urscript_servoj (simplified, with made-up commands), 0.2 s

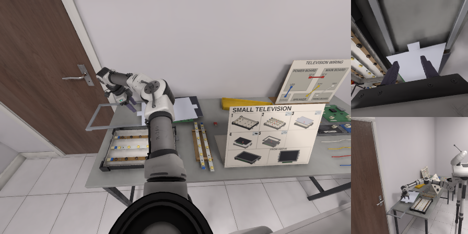R joints 14 101 -109 59 94 -96 -44, 879 72 113, -2 -38 -92, 100 -8 1, 56. Torso joints 632. Base. Camera 248 -20 625, 68 -18 -72, -25 -97 0
servoj([0.2401, 1.7653, -1.9068, 1.0213, 1.6367, -1.6718, -0.7628])
rq_move(125)
set_torso([0.632])
set_base([0.000, 0.000, 0.0000])

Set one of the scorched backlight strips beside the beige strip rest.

servoj([0.3534, 1.8103, -1.9030, 1.2635, 1.6795, -1.6579, -0.6107])
rq_move(171)
